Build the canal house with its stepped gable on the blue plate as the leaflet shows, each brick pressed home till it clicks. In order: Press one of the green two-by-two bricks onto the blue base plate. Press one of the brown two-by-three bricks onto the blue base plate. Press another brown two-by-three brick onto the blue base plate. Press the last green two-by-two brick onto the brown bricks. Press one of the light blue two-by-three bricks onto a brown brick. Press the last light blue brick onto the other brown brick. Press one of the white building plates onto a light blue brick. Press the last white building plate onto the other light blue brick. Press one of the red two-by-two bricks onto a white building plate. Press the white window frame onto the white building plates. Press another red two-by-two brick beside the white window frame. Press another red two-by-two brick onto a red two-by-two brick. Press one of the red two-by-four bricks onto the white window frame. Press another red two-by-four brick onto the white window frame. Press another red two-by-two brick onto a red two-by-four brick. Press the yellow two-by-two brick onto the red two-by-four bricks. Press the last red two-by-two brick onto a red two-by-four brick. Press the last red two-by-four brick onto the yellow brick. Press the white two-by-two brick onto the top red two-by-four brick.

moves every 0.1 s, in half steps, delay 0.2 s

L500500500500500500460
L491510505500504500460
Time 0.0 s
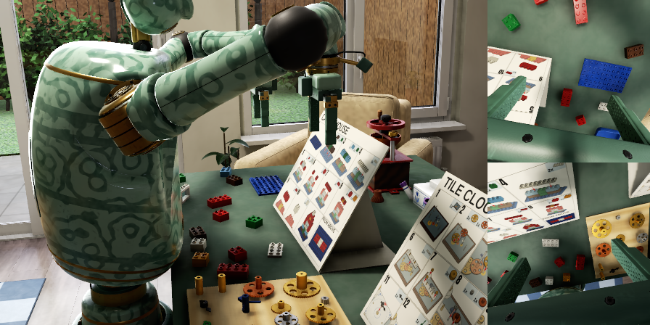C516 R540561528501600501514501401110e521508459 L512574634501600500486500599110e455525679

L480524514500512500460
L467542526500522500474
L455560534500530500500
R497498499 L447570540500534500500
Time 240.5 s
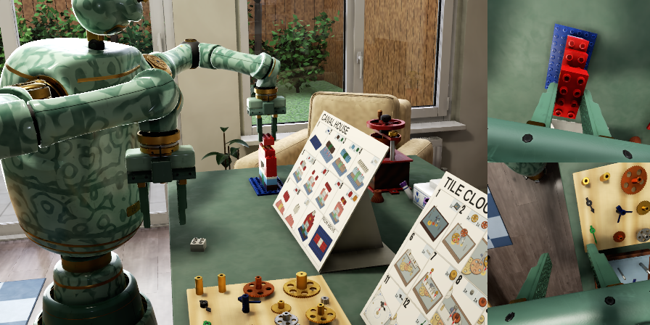C516 R465583474500600500598500518049e402536442 L517597667501600500599499515030e457532709

hold
L500500500
hold
L501500502
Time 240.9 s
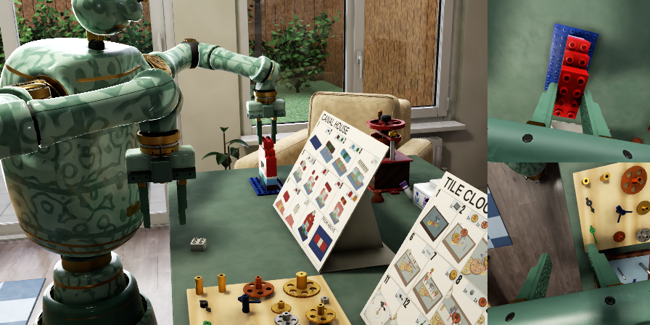C516 R465583474500600500598500518049e402536442 L517598667501600499599499515030e457532709

hold
L498500501
hold
L497500499
hold
L499500498
L500504500
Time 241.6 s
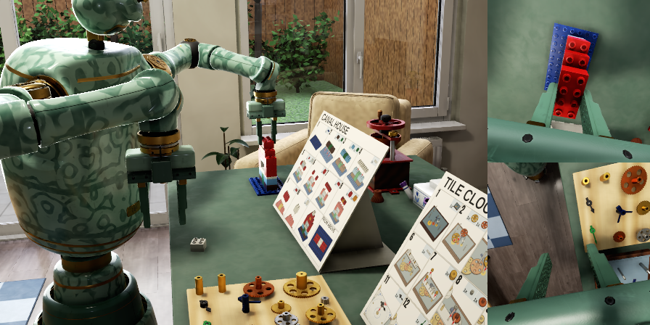C516 R465583474500600500598500518049e402536442 L517598667501600499599499515030e457532709

L500510500
L501516502
L499522503
L499522503
L501516502
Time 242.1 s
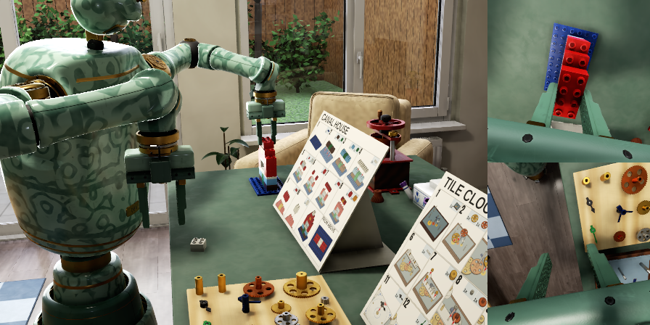C516 R465583474500600500598500518049e401536442 L517599667501600499599499515030e457532709

L500504500
L500494500
L500490500
hold
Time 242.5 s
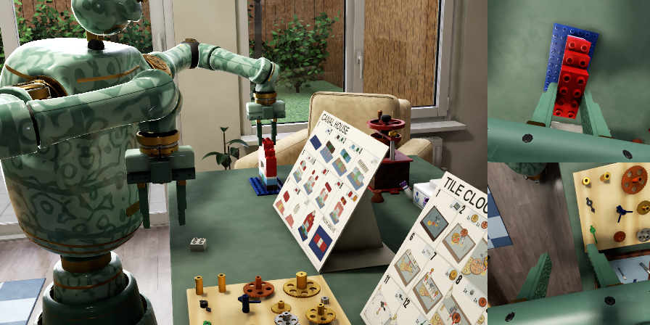C516 R465583474500600500598500518049e402537442 L517599667501600499599499515030e457532709

L498496501
hold
hold
hold
L498502501
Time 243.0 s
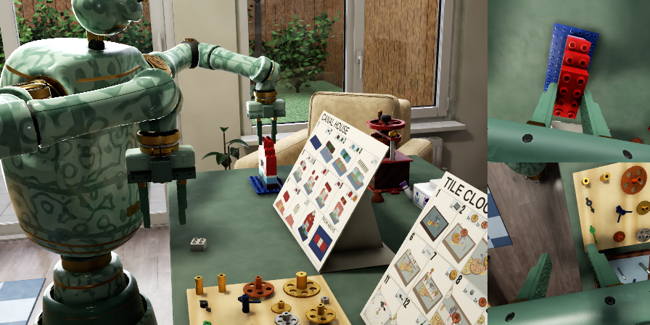C516 R465583474500600500598500518049e402536442 L517598667501600499599499515030e457532709

L500506500500500500518
L500504500
hold
hold
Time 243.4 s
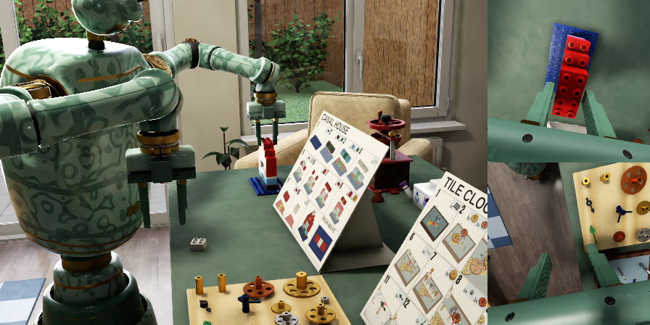C516 R465583474500600500598500518049e401536442 L517599667501600499599499515048e458532709

L498496501
L500476500
L500456496
L498464477500502500500
L495482453
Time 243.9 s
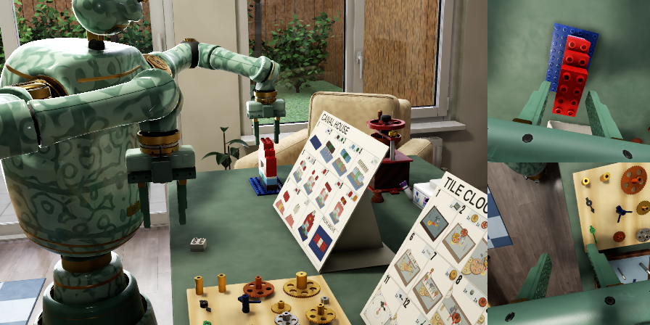C516 R465583474500600500598500518049e402536442 L517596667501600499599499515048e457532709

L495500427500504500500
L495510408500506500500
L493518398500508500500
L492522396500508500500
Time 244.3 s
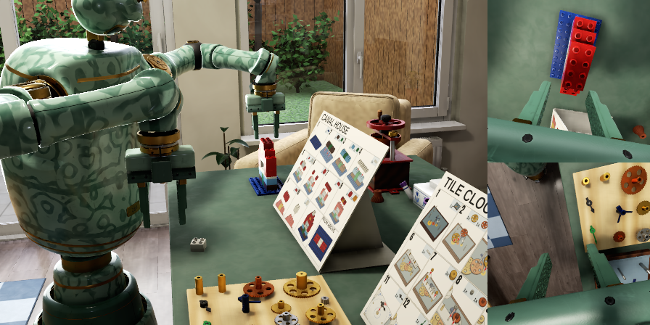C516 R465583474500600500598500518049e402536442 L516593655501600499599499512048e466538706

L493524393500508500500e582562447
L492524396500508500500
L490524395500508500500
L485526394500506500500
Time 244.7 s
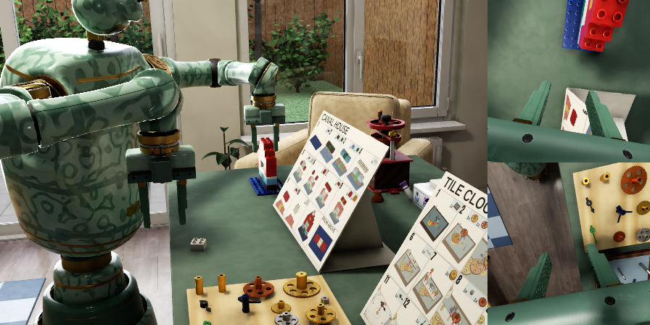C516 R465583474500600500598500518049e402536442 L514598632501600499600499506048e483552695

L478524399500506500500
L470524404500508500500
L460524406498508501500
L452524409498508501500
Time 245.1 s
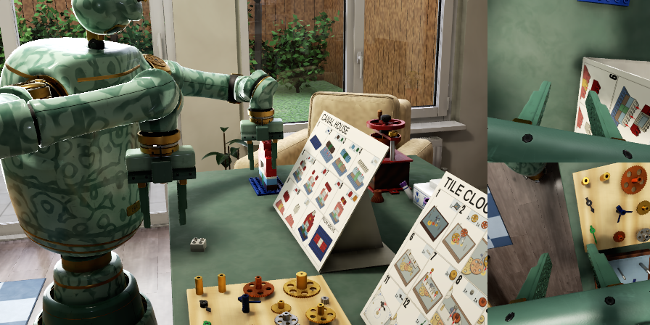C516 R465583474500600500598500518049e402536442 L510603609500600500600500501048e498561677

L443524413498508501500
L436522417500506500500e527530413
L433522421499506498500
L431524421498508501500
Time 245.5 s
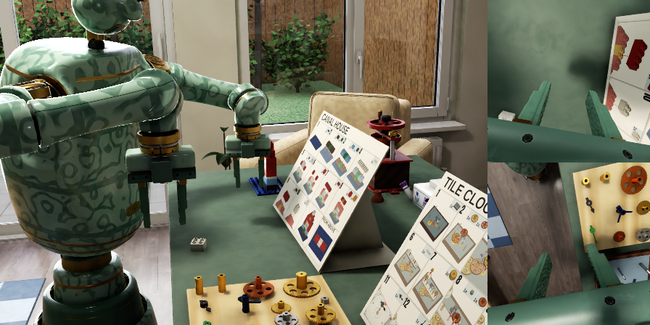C516 R465583474500600500598500518049e402536442 L498609589500600500600500495048e505567658

L431524421498508501500
L431524421500508500500e499528402
L435524424500508500500e489530406
L439526429498506501500e484528414
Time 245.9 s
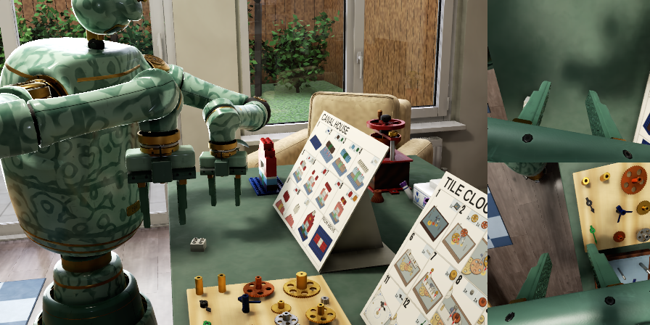C516 R465583474500600500598500518049e402536442 L483615572500600500599500490048e507572636

L451526446498504501500e482528436
L467524465498504501500
L483514483
hold
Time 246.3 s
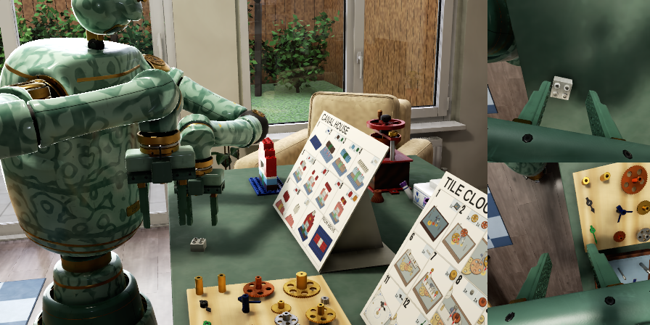C516 R465583474500600500598500518049e402536442 L471620558500600500599500486048e503578621

hold
hold
L500500500
L500502500
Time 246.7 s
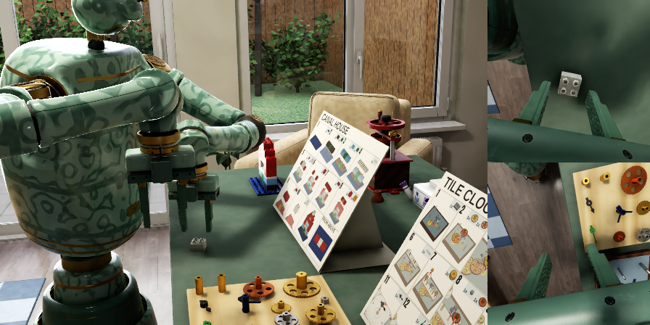C516 R465583474500600500598500518049e402536442 L470621557500600500599500485048e503579620

L501518497
L500534496
L500540496
L499538498500500500500
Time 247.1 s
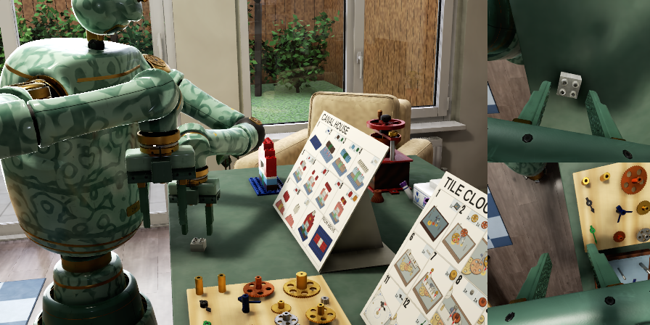C516 R465583474500600500598500518049e401536442 L470626556500600500599500485048e501582621

L500524500
L500508500
hold
L498498501500500500460
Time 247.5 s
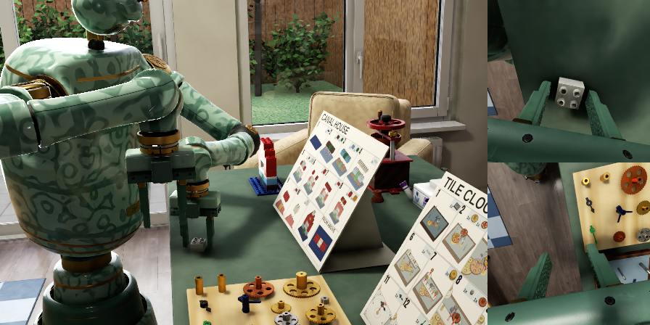C516 R465583474500600500598500518049e401536442 L470631555499600500599501485048e499586622

L498498501500500500460
L500500500500500500460
L500500500500500500490
L500496500500500500490
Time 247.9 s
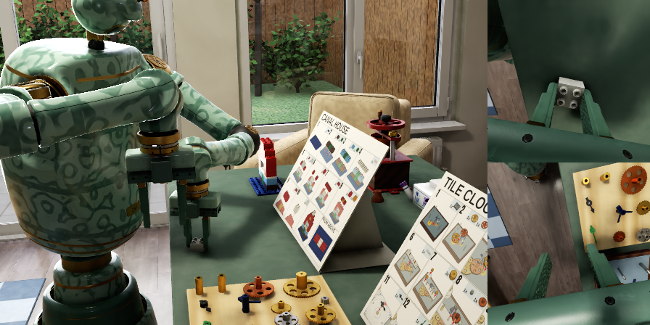C516 R465583474500600500598500518049e401536442 L470631555499600500599501485030e499586622

L501478502500498500490e506490498
L502456506
L509436522500496500500
L516426543500494500500
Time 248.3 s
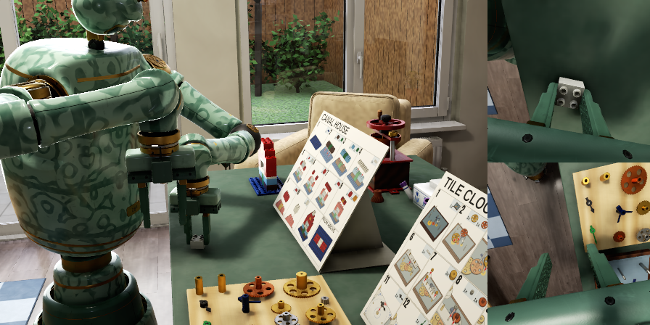C516 R465583474500600500598500518049e401536442 L471626556500600500599500486030e500583621

L525426561500492500500
L531432574503492501500e531440570
L532438584503494501500e521448584
L533444586503494501500e512450594
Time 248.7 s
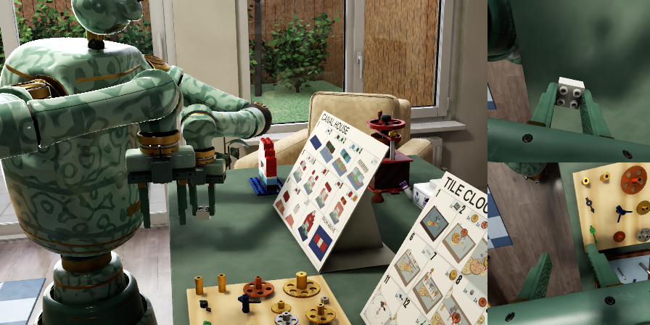C516 R465583474500600500598500518049e401536442 L476611568500600499600500491030e509569632

L536448587503492501500e504448599
L534450588502492499500e492452602
L534452590500494500500
L538454593501494502500
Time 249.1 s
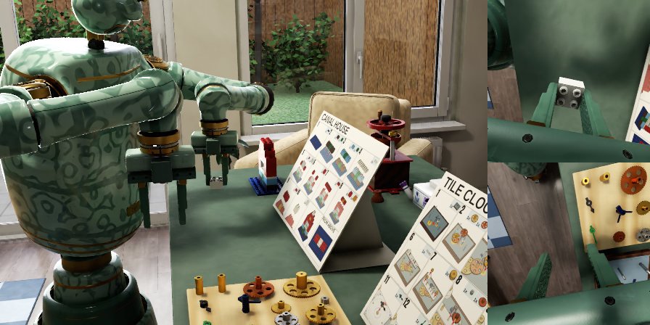C516 R465583474500600500598500518049e401536442 L483599587500600499600500496030e509559653

L538462593503492501500
L538468595502492499500
L540476598502494499500
L539482601502494499500e419484597
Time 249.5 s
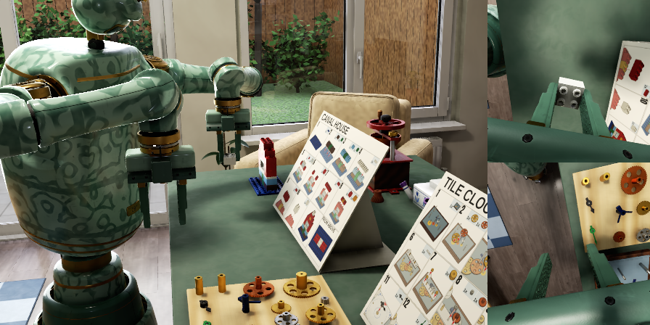C516 R465583474500600500598500518049e401536442 L492591607500600499600500501030e500550678

L539490601500492500500
L541496600502492499500
L541498602502494499500
L539498601502494499500
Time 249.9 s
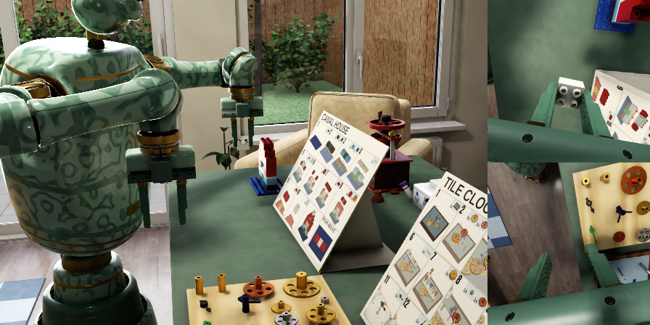C516 R465583474500600500598500518049e401536442 L501588628500600499600500506030e481545697

L539500601502492499500
L538500599502492499500
L537502595500494500500
L534506590499494498500
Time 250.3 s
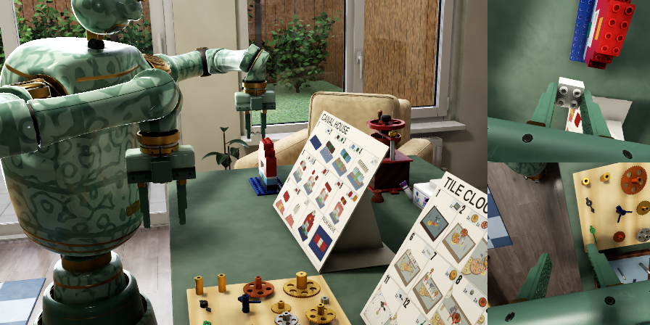C516 R465583474500600500598500518049e401536442 L510588650499600500599501511030e465537707

L527512571502496499500
L519516549502498499500e485502506
L509512522
hold
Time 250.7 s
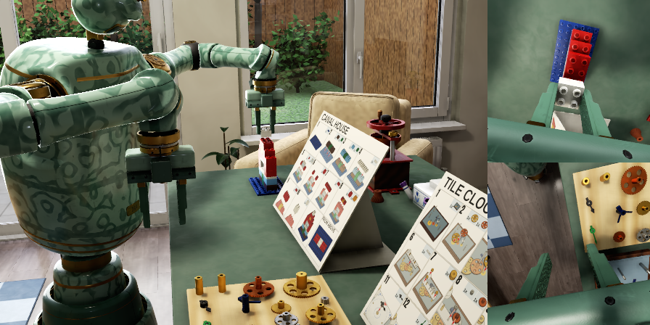C516 R465583474500600500598500518049e401536442 L516591666500600500599501514030e458534709

hold
hold
L499504503
L497508503499498498500
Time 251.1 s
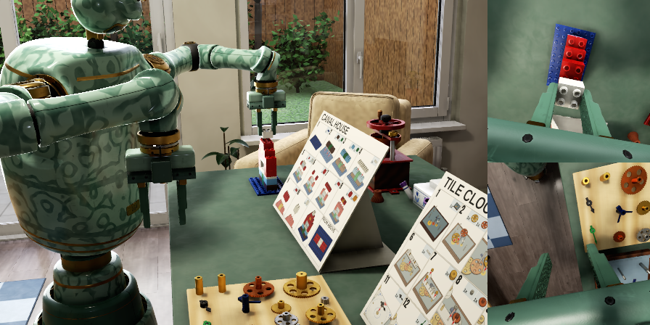C516 R465583474500600500598500518049e401536442 L517591666500600500599500514030e458535709

L497508503
L498506501
hold
L499502498
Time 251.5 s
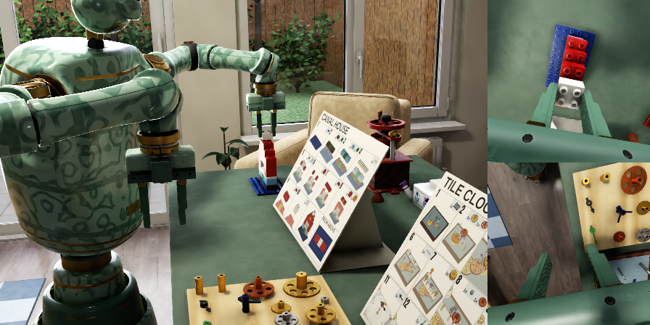C516 R465583474500600500598500518049e401536442 L516593667501600500599499515030e457534709

hold
L501500502
L499500503
hold
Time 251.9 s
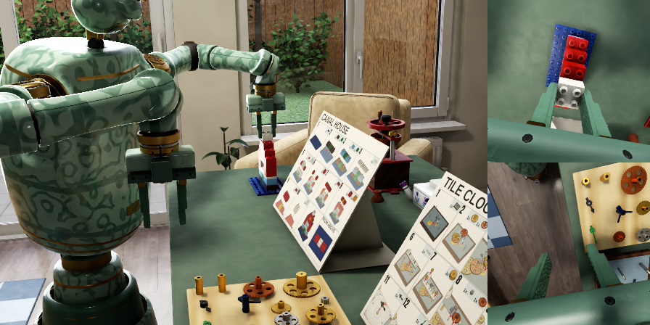C516 R465583474500600500598500518049e401536442 L517593667501600500599499515030e457534709

hold
L497500499
hold
L499500498
L500504500
